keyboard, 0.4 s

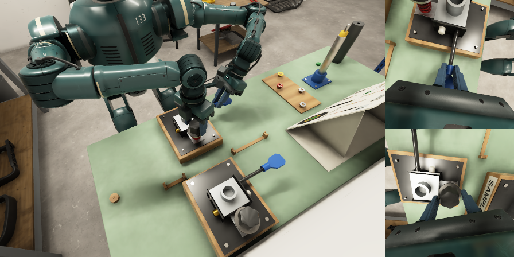R -16 489 375, 0 100 1, 73 0 -69, 54. L 67 534 518, -45 86 -23, -46 0 89, 17. Base. Camera 606, -4 80 60, 100 5 0

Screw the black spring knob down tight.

L> d1 w1 z14
